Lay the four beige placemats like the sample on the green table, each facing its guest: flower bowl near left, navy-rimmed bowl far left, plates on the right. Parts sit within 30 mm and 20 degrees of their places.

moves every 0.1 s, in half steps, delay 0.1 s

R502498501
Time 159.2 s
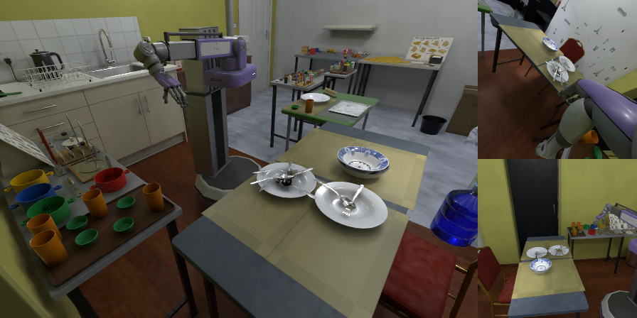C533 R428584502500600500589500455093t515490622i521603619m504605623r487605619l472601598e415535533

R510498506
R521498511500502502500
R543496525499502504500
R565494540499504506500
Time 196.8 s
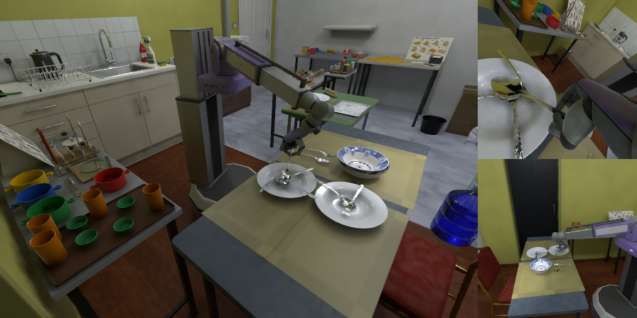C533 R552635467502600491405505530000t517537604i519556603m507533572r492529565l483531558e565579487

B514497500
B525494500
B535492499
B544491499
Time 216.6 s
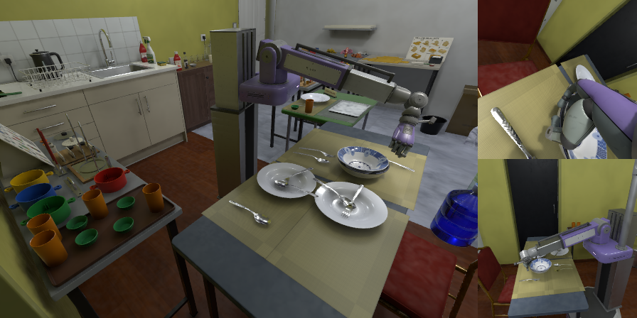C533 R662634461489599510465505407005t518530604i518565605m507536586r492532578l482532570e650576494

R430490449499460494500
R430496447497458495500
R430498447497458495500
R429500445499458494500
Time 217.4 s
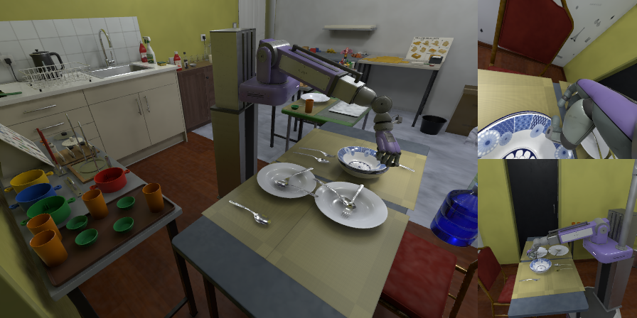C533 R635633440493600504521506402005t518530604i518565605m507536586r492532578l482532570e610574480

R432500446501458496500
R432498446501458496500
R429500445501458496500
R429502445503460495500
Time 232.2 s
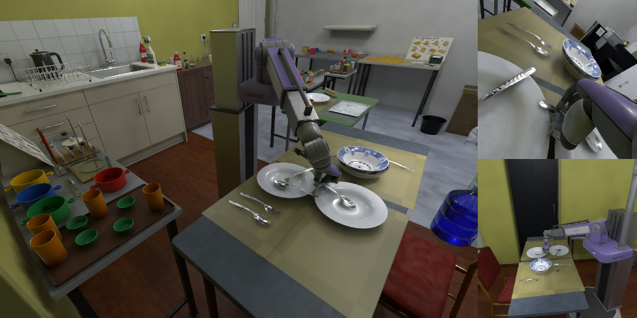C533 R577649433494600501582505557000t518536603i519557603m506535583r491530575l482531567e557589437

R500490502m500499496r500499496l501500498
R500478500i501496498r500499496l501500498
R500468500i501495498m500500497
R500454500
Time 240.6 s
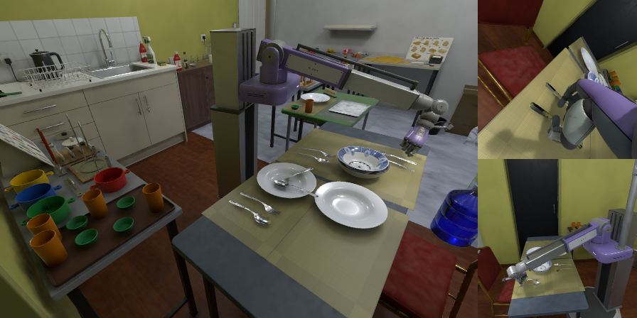C533 R691646482485597518438505422004t517531604i518565605m506536587r492531578l482532570e690589505

R498492500
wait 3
Rt500499501i500501502m500500501
Rt501493507i499510510m499505507
Rt502482514i499523514m498525528
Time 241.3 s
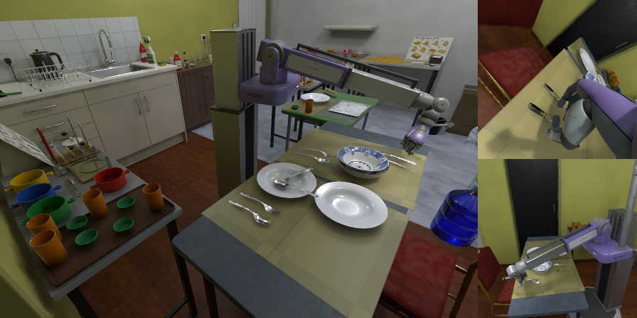C533 R691645482485597518438505422005t517531605i518566606m506536587r492531578l482532570e690587505

Rt500469517i501532512m497544534
Rt499470511i504528504m501555525
Rt497477504i506516500m502542511
Rt498488500m502527502
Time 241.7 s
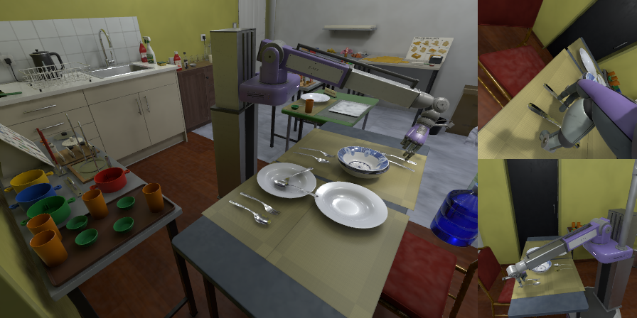C533 R691645482485597518438505422071t518502622i519597621m504578622r492531578l482532570e690587505

Rm501513499
Rt499498500i501501500
R493494496t499503499i501497501m500497499
R485488489501502498500t499507500i500494502m500492500
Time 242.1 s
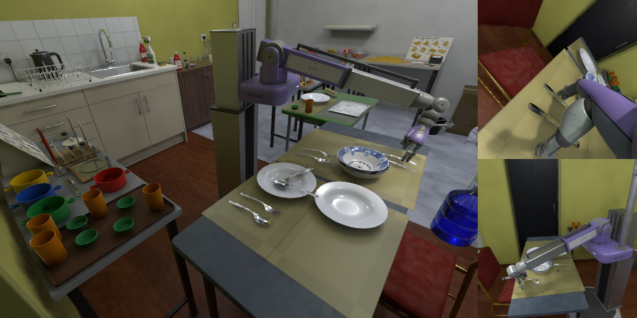C533 R691645482485597518438505422093t516490622i523603619m506605623r492531578l482532570e690587505

R471478480505504495500t499509499i500491502m500489500
R451466468506508492500t500510500i500490502m500489500
R434452456508510490500t500511500i500491502m500489500
R419442445509512487500t500511500i500492501m500489500
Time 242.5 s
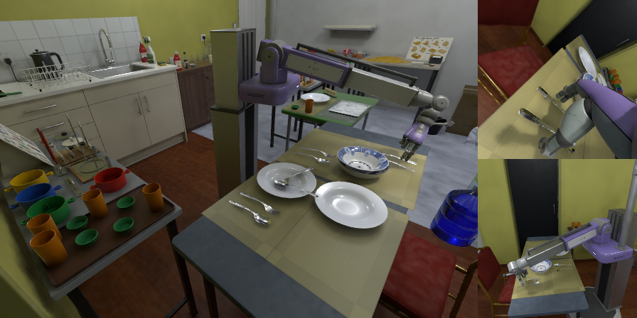C533 R684640478489597521435509424076t515501622i524592622m506592623r492531578l482532570e680581498

R411440439511512485500t500510500i500492501m500489500
R407446438511512485500t500508500i500491500m500489500
R405456436511512485500t500506500i500490500m500489500
R400468433510514483500t500506500i500490500m500489500
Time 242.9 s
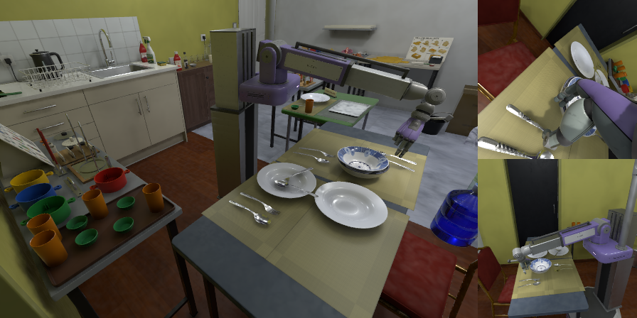C533 R668629467501596529431522431052t515513622i524582623m506578623r492531578l482532570e659569485

R399480431510514483500t500506500i500489500m500489500
R397492432510516483500t500507500i500489500m500493500
R395498430510516483500t500507500i500494500m500495500
R393500429510516481500t500507500i500494500m500497500
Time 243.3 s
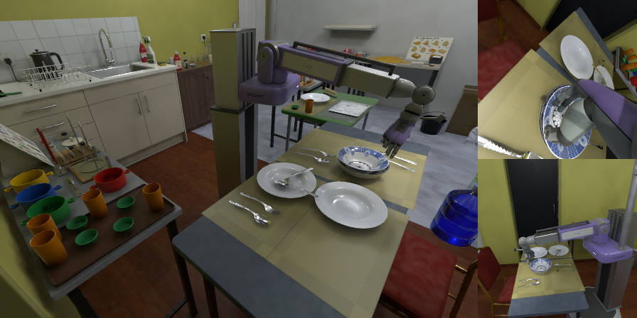C533 R649626454516592535428535440032t515521622i524568623m506566623r492531578l482532570e636565470

R393500429508514482500t500509500i500496500
R395500430508514482500t500505500
R397500432508514482500t500505500m500499500
R395500430508516482500t500503499i500498500m500498500
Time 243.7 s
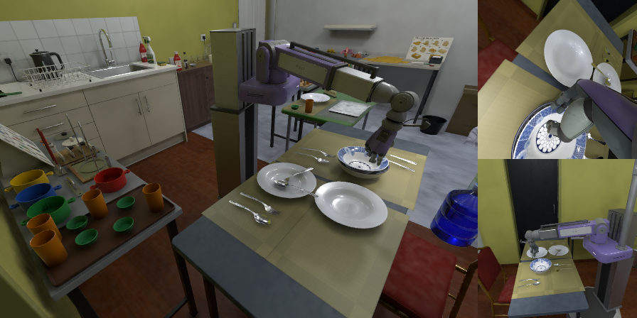C533 R628626440532587538428548450020t515529622i524564623m506564623r492531578l482532570e612565456

R395500432508516482500t500508497i500495499m500496498r500499497l501500498
R395500432507516480500t500501500i500499500m500499500r499500500l501500500
R398500434506514480500i500501500m500501500r500500501
R395502432506514480500t500498501r500500501
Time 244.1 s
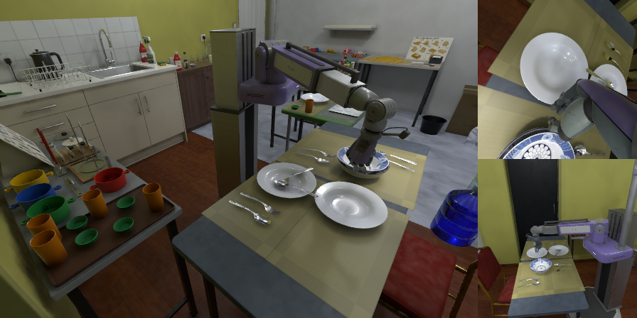C533 R608626427548579539431561461013t515533621i524561623m506561622r491531577l482532569e589565442

R398502434506514482500
R395502432506516482500i500501500
R398502434504516481500
R398504434504514481500
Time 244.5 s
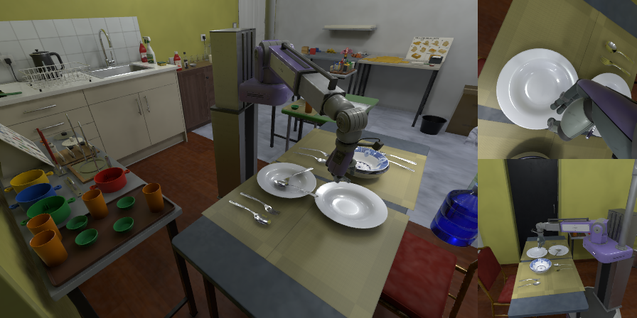C533 R591626415560571537435570469016t515532622i524562623m506563622r491531578l482532570e571567432

R398510434504514481500
R403520437504514481500
R410530441504514483500
R422538449503512485500
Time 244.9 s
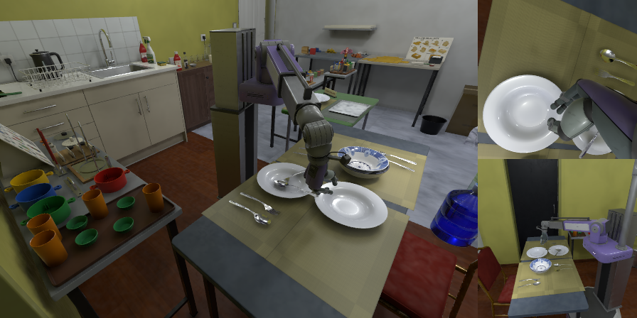C533 R569629400574560532445580478016t515532622i524563623m506563622r491531578l482532570e543573417

R442536463502508489500
R461526476500506492500
R479514489
R491506496
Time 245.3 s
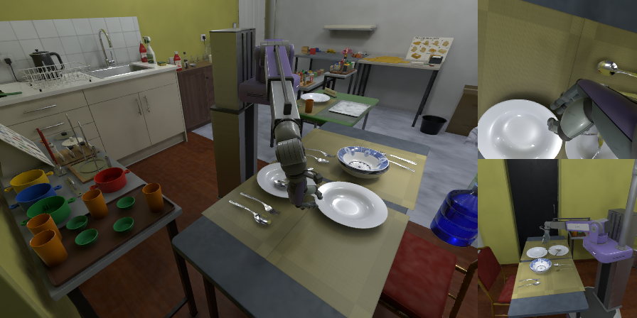C533 R559635394580553529450585482016t515532622i524563623m506563622r491531578l482532570e533579412

hold
hold
hold
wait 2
R502498501
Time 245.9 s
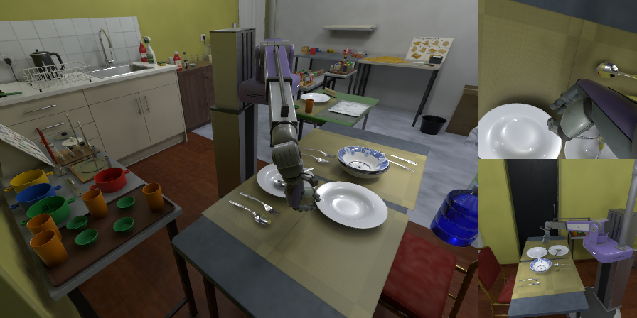C533 R558635393580553528450585482016t515532622i524563623m506563622r491531578l482532570e532579412

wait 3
R503506503
R507516504
R514532507
R518540508
